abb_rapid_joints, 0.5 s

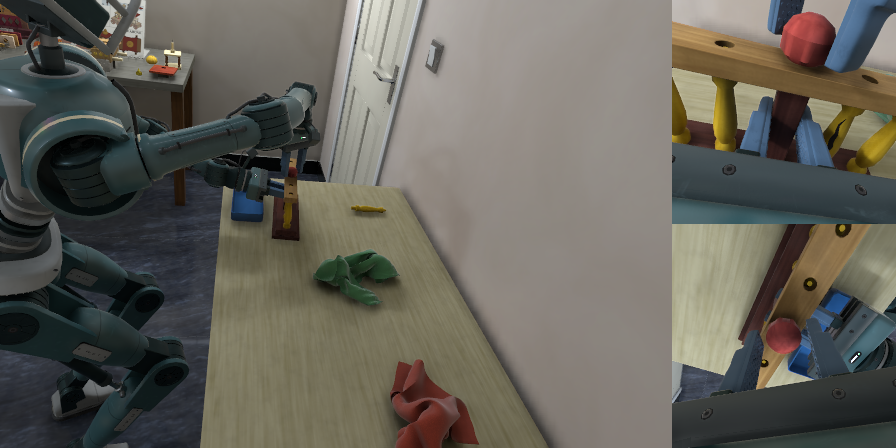R joints 105 7 -108 62 -68 84 128, 547 -19 156, -1 1 -100, -97 -25 1, 43. L joints 45 26 -74 104 -24 -46 -104, 551 -20 82, 88 -44 -17, -44 -90 0, 23. Torso joints 279. Base. Camera 10 -951 696, 52 66 -54, 84 -51 17
T_ROB_R: MoveAbsJ [105.3,6.5,-107.7,62.4,-68.4,83.5,128.0], vmax, fine, tool0;
T_ROB_R: g_MoveTo 43.2;
T_ROB_L: MoveAbsJ [44.6,26.5,-73.9,104.5,-23.8,-46.4,-103.6], vmax, fine, tool0;
T_ROB_L: g_MoveTo 22.6;
Set_torso [279.0];
Set_base [0.0,0.0,0.0];

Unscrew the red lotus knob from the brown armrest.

T_ROB_R: MoveAbsJ [107.2,6.0,-110.9,62.8,-65.6,81.5,168.3], vmax, fine, tool0;
T_ROB_R: g_MoveTo 4.7;
T_ROB_L: g_MoveTo 0.7;
Set_base [-0.1,-0.1,0.0];
